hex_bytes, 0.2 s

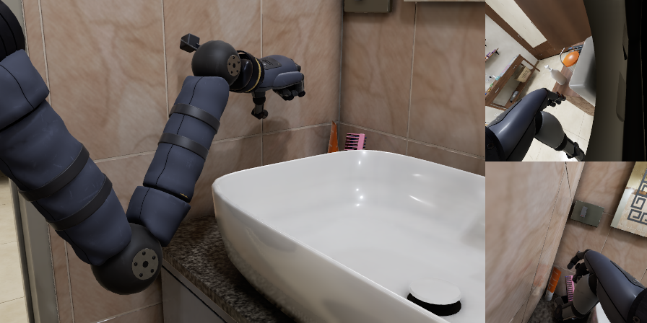R 64 184 1038, 20 76 62, 72 -54 43, 41, tips 15 8 117, 15 86 118, 6 43 74, -10 40 66, -21 39 60. L -302 94 1168, 0 100 0, -22 0 -98, 96, tips 15 12 123, 21 -106 124, 4 -106 125, -13 -107 122, -28 -104 102. Camera 402, 0 28 96, 100 1 0

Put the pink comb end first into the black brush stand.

done
